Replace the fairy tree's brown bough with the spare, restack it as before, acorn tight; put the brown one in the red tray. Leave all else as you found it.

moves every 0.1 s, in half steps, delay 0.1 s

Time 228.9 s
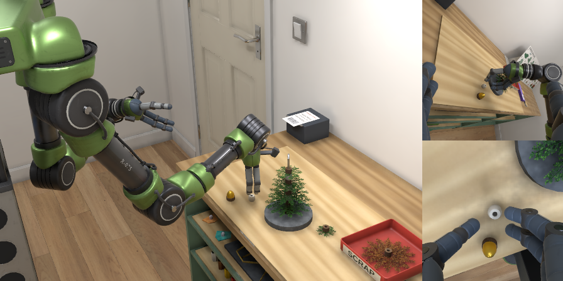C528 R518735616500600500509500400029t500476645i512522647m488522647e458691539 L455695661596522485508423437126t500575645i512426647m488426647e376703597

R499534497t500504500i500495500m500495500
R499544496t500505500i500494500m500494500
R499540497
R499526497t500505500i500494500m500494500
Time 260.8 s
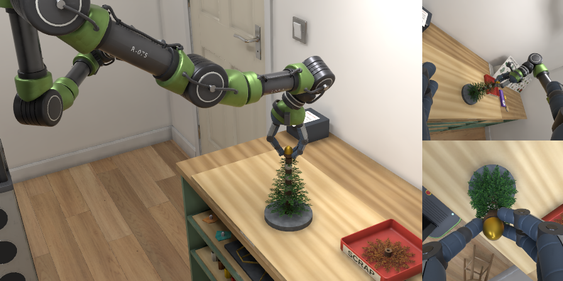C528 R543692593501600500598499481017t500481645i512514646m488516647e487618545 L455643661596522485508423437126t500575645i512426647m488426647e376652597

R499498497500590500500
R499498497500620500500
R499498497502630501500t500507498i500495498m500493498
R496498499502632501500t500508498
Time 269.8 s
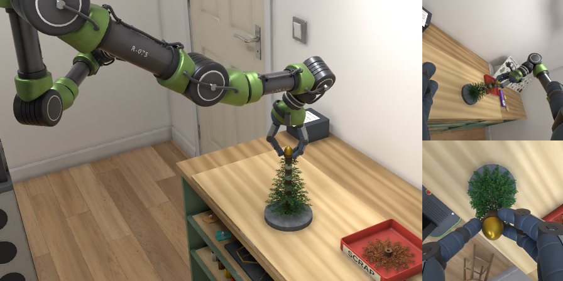C528 R543693592500600500598499482018t500481645i512515646m488517646e488617545 L455643661596522485508423437126t500575645i512426647m488426647e376652597

Rt500504499m500496499
Rt500504499i500497499
R496496499t500505499m500495499
Ri500496499
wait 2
R497498497500546500500
R497498497501592498500
R497498497501624498500
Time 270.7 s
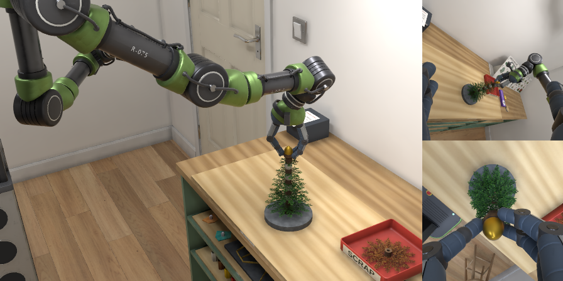C528 R543693593501600499595499468017t500481645i512514646m488517647e485622542 L455643661596522485508423437126t500575645i512426647m488426647e376652597

R496498499502632501500m500494498
R496498499502632501500t500506498
R496498499502634501500i500495498m500493498
R496498499502634501500t500507498
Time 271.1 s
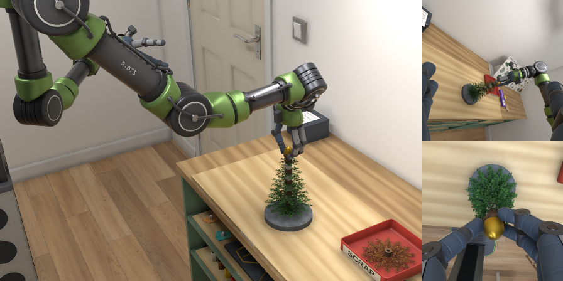C528 R543692592500600499543499410017t500481645i512514646m488517647e473634534 L455643661596522485508423437126t500575645i512426647m488426647e376652597

R496498499501634498500i500494498
R496498499501632498500m500493497
R497498501501624498500i500495498
R499498502501588496500
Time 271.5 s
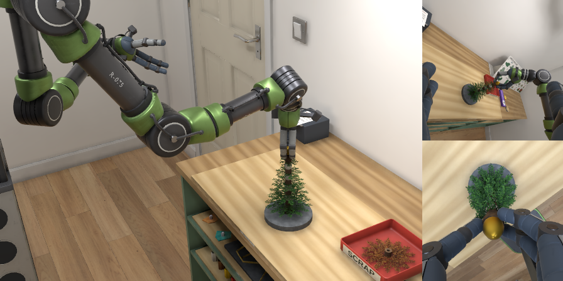C528 R543692592499600499463499407017t500481645i512514646m488516647e462641531 L455643661596522485508423437126t500575645i512426647m488426647e376652597

R499498502t500505498i500496498m500495498
R498500499499514497500t500502500i500499500m500498500
R498498499498496499500t500499500i500501500m500501500
R498498499498454499500t500498500i500502500m500502500
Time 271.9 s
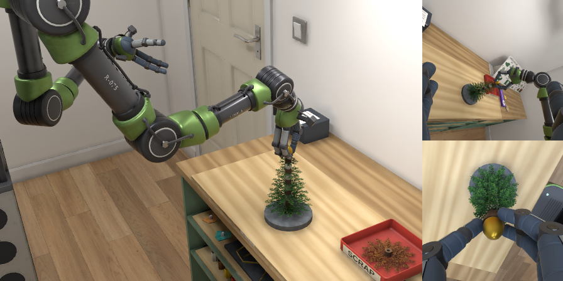C528 R543692592500600500438500422018t500481645i512515646m488517647e460642531 L455643661596522485508423437126t500575645i512426647m488426647e376652597

R496500499498410499500t500496500i500503500m500503500
R498500499500380500500m500503500
R499498497502368501500
R500498500502366501500t500501500
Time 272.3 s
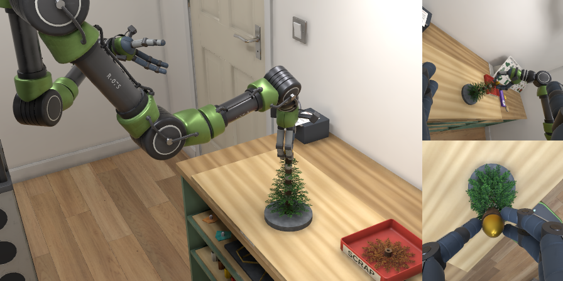C528 R543693592500600498486499401025t500477645i512519647m488519647e467638532 L455643661596522485508423437126t500575645i512426647m488426647e376652597

R500498500502366501500
R498498499500366500500
R499496497499366502500i500502500m500501500
R496496499499366502500t500499500
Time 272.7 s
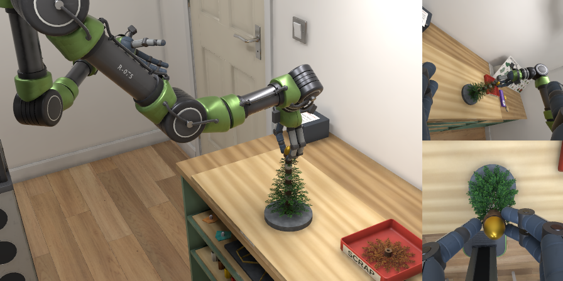C528 R543693592501600499572498430024t500478645i512519647m488520647e480628538 L455643661596522485508423437126t500575645i512426647m488426647e376652597

R496496499501374503500t500504500i500496500m500496500
R494496498501414503500m500495500
R496496499t500505500i500495500m500495500
R497496497500488500500t500499500m500499500
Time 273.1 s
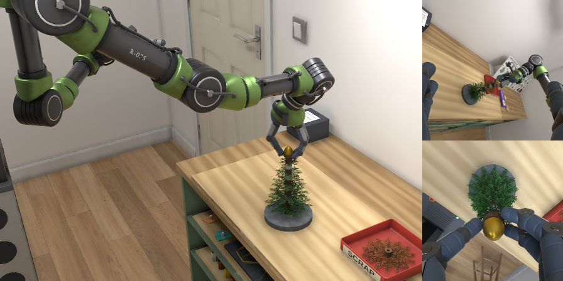C528 R543693593500600500598500480020t500480646i512517647m488518647e487618545 L455643661596522485508423437126t500575645i512426647m488426647e376652597

R497498497500504500500t500503499i500497499m500497499
R499498497500546500500t500507497i500495498m500495498
R499500497500590500500t500510496i500493497m500493497
R499498497500620500500t500509497
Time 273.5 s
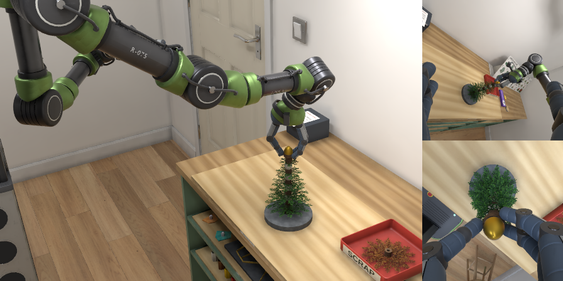C528 R543693593500600500594499467019t500481645i512516647m488518647e485622542 L455643661596522485508423437126t500575645i512426647m488426647e376652597

R499498497500630500500m500493498
R497498497500634500500
R497498497501634498500
R497498497503634499500
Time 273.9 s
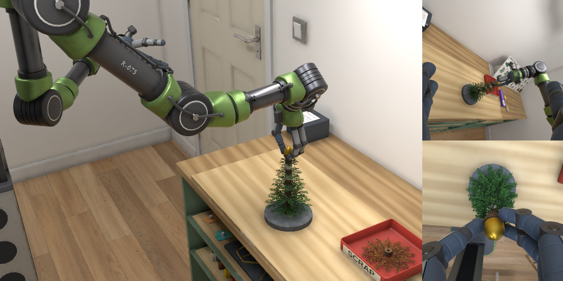C528 R543693593500600498543498410018t500482645i512516646m488517647e473634534 L455643661596522485508423437126t500575645i512426647m488426647e376652597

R496498499503634499500
R496498499501634498500
R497498501501626498500
R497498501501588496500
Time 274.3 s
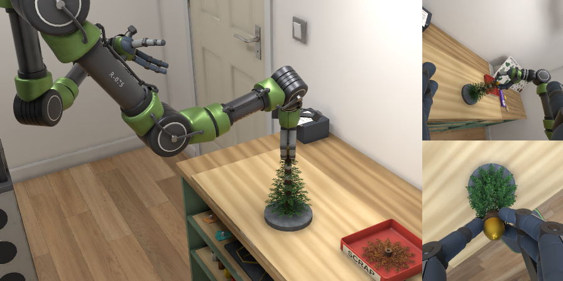C528 R543693592499600498463498407018t500481645i512516646m488517647e463641531 L455643661596522485508423437126t500575645i512426647m488426647e376652597

hold
R498498499501514498500
hold
hold
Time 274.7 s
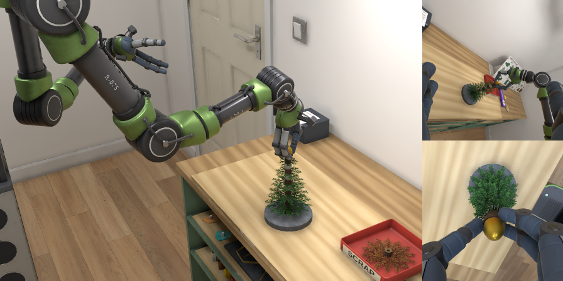C528 R543693592499600500438499421018t500481645i512516646m488517647e461642531 L455643661596522485508423437126t500575645i512426647m488426647e376652597

hold
Rt500506498i500495498m500494498
R496498501500494500500t500502499i500498499m500498499
R496498501500456500500t500499500i500501500m500501500
R496498501500410500500t500498500i500502500m500502500
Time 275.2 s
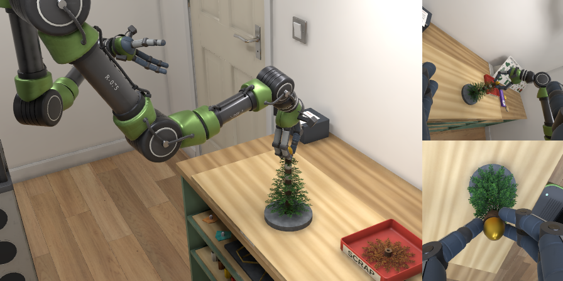C528 R543693592499600500440499420019t500481645i512516646m488518647e461642531 L455643661596522485508423437126t500575645i512426647m488426647e376652597

R497498501500378500500t500497500i500503500m500503500
R500496500501368498500t500498500m500503500
R500496500503366499500t500499500
R499498497502366501500t500501500
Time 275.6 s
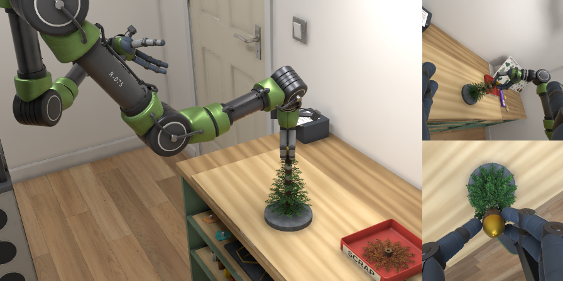C528 R543693592500600498508498400025t500478645i512519647m488520647e470636533 L455643661596522486508423437126t500575645i512426647m488426647e376652597

R498498499501366503500t500501500i500502500m500501500
R498496499501368503500
R498496499502368501500t500499500
R496496499502374501500t500503500i500496500m500496500
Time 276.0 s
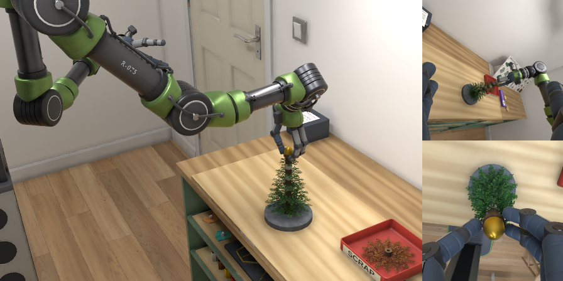C528 R543693592501600499578499438025t500479645i512521647m488521647e483625540 L455643661596522485508423437126t500575645i512426647m488426647e376652597

R494496498499412502500t500504500i500495500m500495500
Rm500495500
Rt500504500i500495500m500499500
R499498497500506500500t500499500i500495500
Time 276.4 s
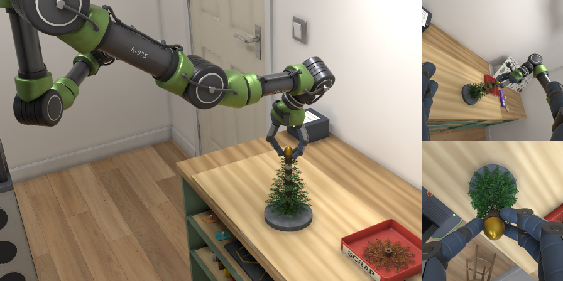C528 R543693592500600500598500482019t500481645i512517647m488519647e488617545 L455643661596522485508423437126t500575645i512426647m488426647e376652597

R499498497501546498500t500501500i500499500m500498499
R499500497501590498500t500503499i500498499m500495499
R499500497500620500500t500508497i500497498m500493498
R499498497502630501500t500508497
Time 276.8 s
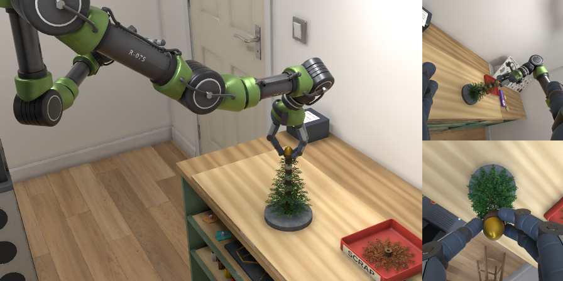C528 R543693593501600499581499442018t500481645i512515646m488517647e482625540 L455643661596522485508423437126t500575645i512426647m488426647e376652597

R496498499502632501500t500509497i500496498m500494498
R496498499503634499500i500495498m500493498
R496498499501634498500
R497498497501634498500
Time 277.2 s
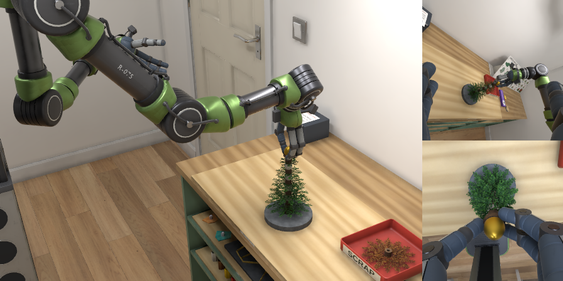C528 R543693593500600499523499403017t500482645i512515646m488517647e470637533 L455643661596522485508423437126t500575645i512426647m488426647e376652597

R496498499501634498500
R498498499503626499500
R499498502503586497500
R499498502501544496500t500506498i500496499m500495498
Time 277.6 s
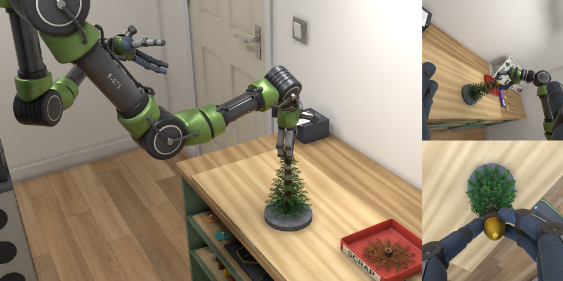C528 R543693592499600499447499415017t500482645i512515646m488517647e461642531 L455643661596522485508423437126t500575645i512426647m488426647e376652597

R498498499t500502499i500499499m500498499
R498498499498496499500t500499500i500501500m500501500
R496498499498454499500t500498500i500502500m500502500
R496498499498410499500t500497500i500503500m500503500
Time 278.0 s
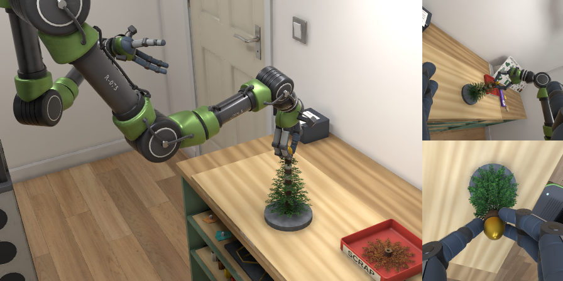C528 R543693592499600499444499417020t500481645i512517646m488518647e461642531 L455643661596522485508423437126t500575645i512426647m488426647e376652597

R496498499500380500500m500503500
R500498500502368501500t500498500
R500498500502366501500
R500498500502366501500t500501500
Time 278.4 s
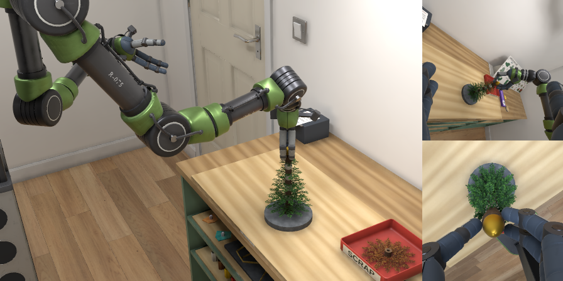C528 R543693592500600498507498400025t500478645i512520646m488521647e470636533 L455643661596522485508423437126t500575645i512426647m488426647e376652597

R498496499502366501500t500501500i500501500m500501500
R498496499502366501500t500501500
R499496497502366501500t500499500i500502500
R496496499499374502500t500503500i500496500m500495499
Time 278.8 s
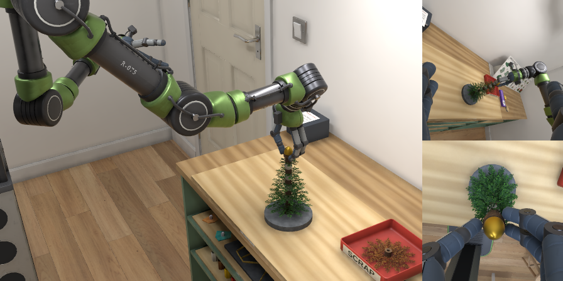C528 R543693592501600500578499438025t500479645i512520646m488522647e483625540 L455643661596522485508423437126t500575645i512426647m488426647e376652597

R496496499499414502500t500504500
R496496499499458502500m500495500
Rt500499500i500496500m500499500
Ri500495500m500501500
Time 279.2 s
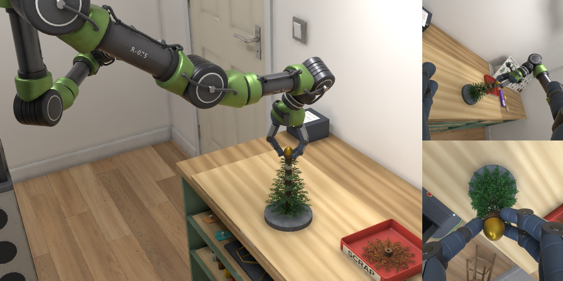C528 R543693593500600500598500482020t500480646i512517646m488518647e488617545 L455643661596522485508423437126t500575645i512426647m488426647e376652597

Rt500502500i500499500m500499500
Rt500506498i500498499m500496499
Rt500509497i500497498m500494498
R497498497500508500500t500505498i500498499m500497499
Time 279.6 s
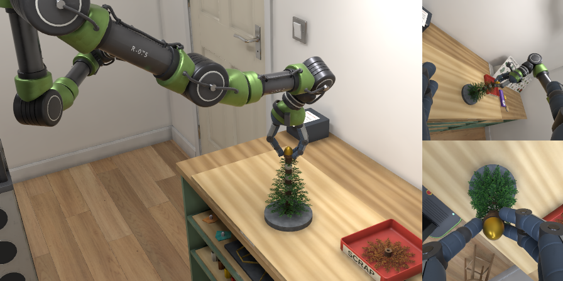C528 R543693593500600500598500482019t500481645i512516647m488518646e488617545 L455643661596522485508423437126t500575645i512426647m488426647e376652597

R499498497501546498500t500505499i500497499m500497499
R499498497501588498500t500505499m500496499
R499498497500620500500t500506499i500496499m500495499
R497498497502630501500t500507498m500494498
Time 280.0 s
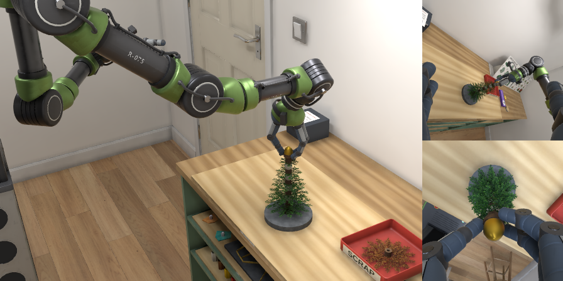C528 R543693593501600499582498442018t500481645i512515646m488518647e482625540 L455643661596522485508423437126t500575645i512426647m488426647e376652597

R497498497502634501500i500496499m500493498
R497498497502634501500t500508497i500495498
R496498499502634501500
R496498499501634498500
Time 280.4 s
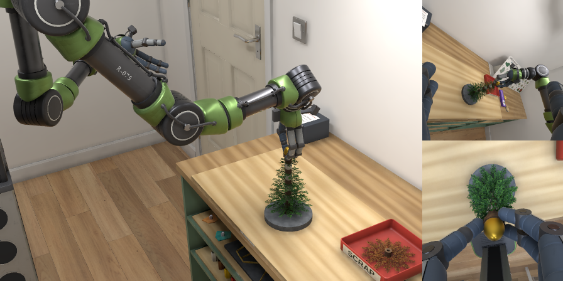C528 R543693592499600499513499401017t500482645i512515646m488518647e470636533 L455643661596522485508423437126t500575645i512426647m488426647e376652597

R496498499501634498500m500492497
R496498501501626496500
R497498501503588497500
Rt500506498i500497499m500494498
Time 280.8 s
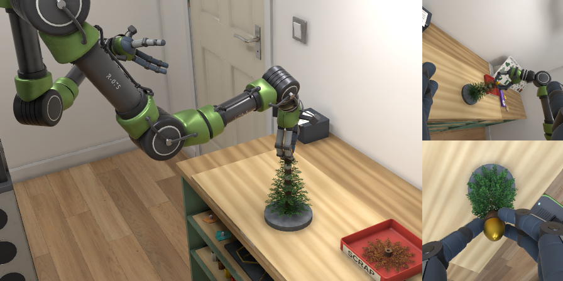C528 R543693592499600499443499418017t500482645i512515646m488518646e461642531 L455643661596522485508423437126t500575645i512426647m488426647e376652597

R497498501501514498500t500502500i500499500m500498500
R497498501498496499500t500499500i500501500m500501500
R496500501498456499500t500498500i500502500m500502500
R496500501498410499500t500497500i500503500m500503500
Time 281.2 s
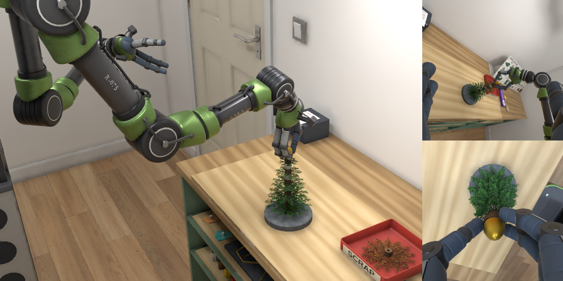C528 R543693592500600499450499413022t500480645i512518647m488519647e461642531 L455643661596522485508423437126t500575645i512426647m488426647e376652597

R496500499500380500500
R500498500502368501500
R500496500502366501500
R500496500502366501500
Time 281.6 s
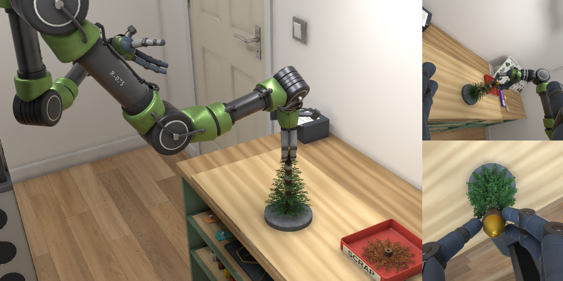C528 R543693592501600498528498404025t500478646i512519647m488521647e470636533 L455643661596522486508423437126t500575645i512426647m488426647e376652597

R498496499502366501500
R498496499501366503500
R499496497501366503500i500501500
R496496499499374502500t500504500i500496500m500495500
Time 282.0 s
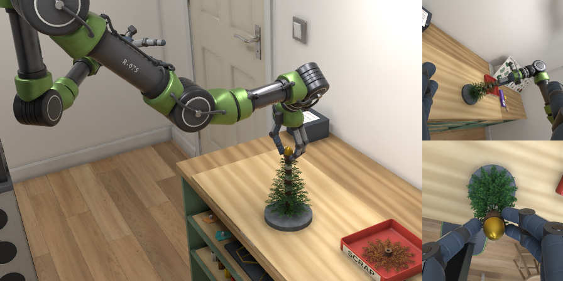C528 R543693592501600500585499447025t500478646i512519647m488521647e483624540 L455643661596522485508423437126t500575645i512426647m488426647e376652597

R494496498499414502500t500505500i500495500
R494496498500458500500t500500499m500494500
Rt500498500i500495500m500499500
R497498497500506500500i500495500
